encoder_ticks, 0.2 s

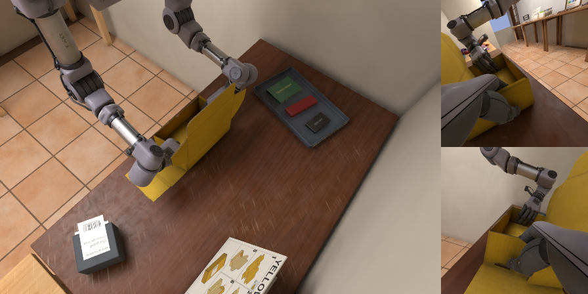R joints -4 1 86 53 -100 -81, 264 -124 823, -36 23 -91, 4 97 23, 2, tips 15 39 125, 21 55 125, 5 59 127, -12 57 121, -29 51 110. L joints -10 -6 96 34 -101 -83, 242 123 823, -29 -4 -96, 1 100 -4, 4, tips 18 -51 122, 23 -71 125, 5 -70 124, -13 -69 122, -33 -70 109. Torso joints 693. Base. Camera 729 -385 1769, -31 38 -87, 72 69 5
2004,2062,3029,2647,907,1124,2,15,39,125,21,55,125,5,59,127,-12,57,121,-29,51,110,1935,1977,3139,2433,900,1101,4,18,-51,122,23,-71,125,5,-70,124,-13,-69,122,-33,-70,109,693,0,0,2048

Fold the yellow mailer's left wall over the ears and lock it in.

2001,2064,3036,2650,903,1129,3,15,38,125,21,56,125,5,60,127,-12,58,121,-29,53,110,1937,1977,3125,2432,905,1103,0,18,-66,114,22,-63,124,5,-67,123,-13,-66,121,-33,-70,109,693,0,0,2048
